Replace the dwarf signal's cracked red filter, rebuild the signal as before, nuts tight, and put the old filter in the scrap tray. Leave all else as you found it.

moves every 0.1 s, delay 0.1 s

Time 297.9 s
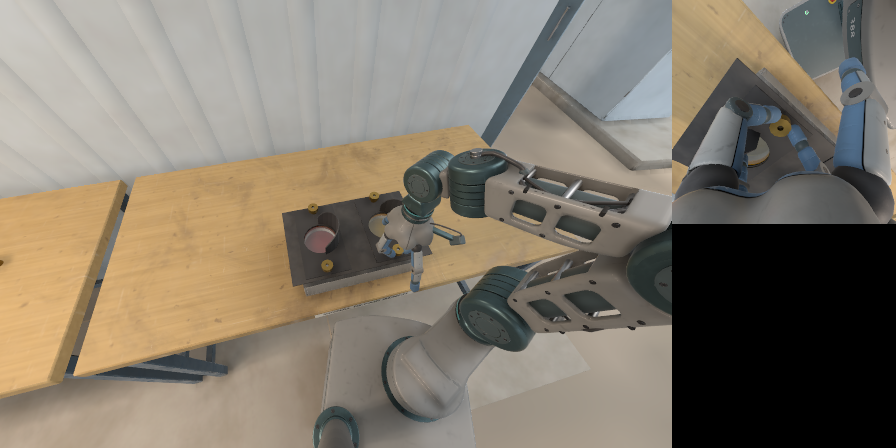C555 R539637324501600499403500476018t500482655i597500656m500518656r402500656e583546274 E507555

hold
Rt500525484m500459467r501500500
R499499505t500511494m500481489
R498498507501503501500t500499500m500501500r499500500
Rt500497500m500503500r499500500
Rt500496500m500504500
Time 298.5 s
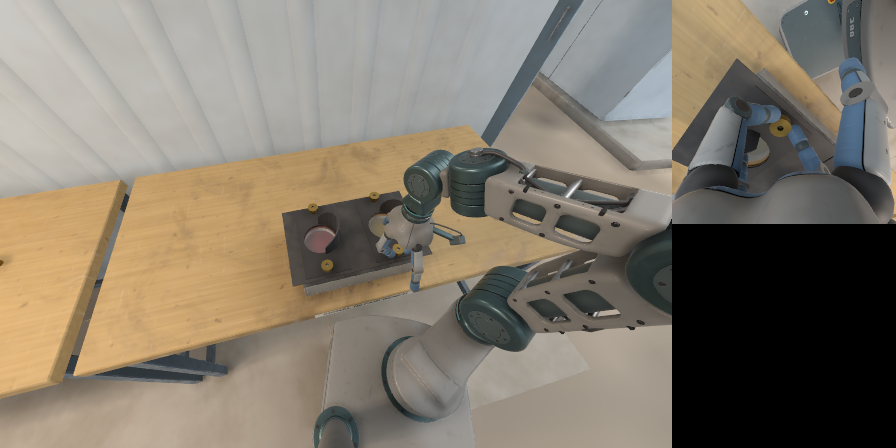C555 R539636325500600499402500478025t500479655i597500656m500522657r402500656e582546274 E507555

Rt500493501i511500494m500507500r489500494
Rt500491502i517500490m500508500r482500489
Ri517500489r482500488
Rt500497501i514500490m500503501r485500488
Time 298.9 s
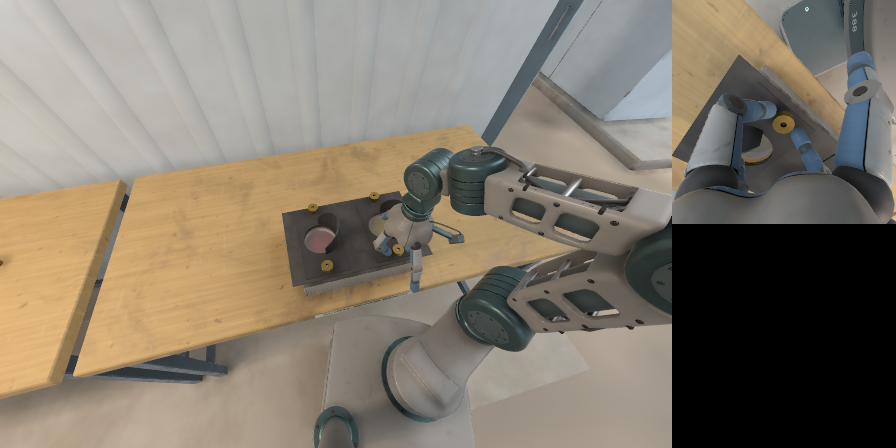C555 R539636325500600500402500479039t500471657i608500650m500529657r390500649e582546274 E507555

Ri512500491r490500492
R500500500500499500500r493500494
R500500500500484500500i506500495
R500500500500464500500r498500498
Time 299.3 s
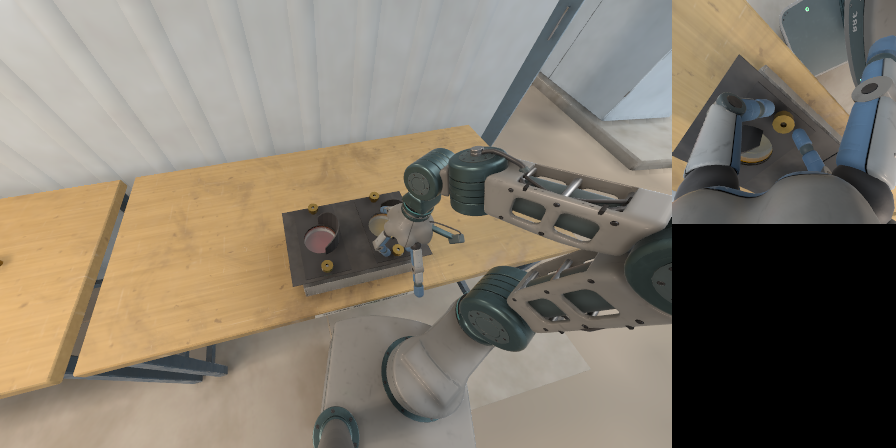C555 R539636325500600500405500470042t500470657i623500639m500531658r377500639e582546274 E507555

R500500500500453500500
R500500500500452500500t500503500m500496500
R501500500501467500500t500511500m500488500
R501500500501486500500t500511500
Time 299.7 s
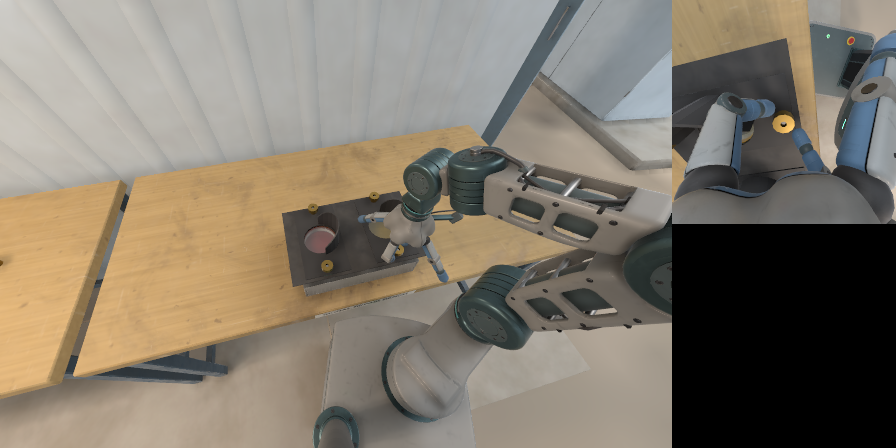C555 R539636325500600499437499422039t500471657i624500638m500529658r376500638e582546274 E507555

Rt500507497i499500500m500488495r501500501
Rt500518490i497500503m500471483r504500503
Rt500529481i493500506m500456466r506500505
R500499500t500532477m500453459r507500505
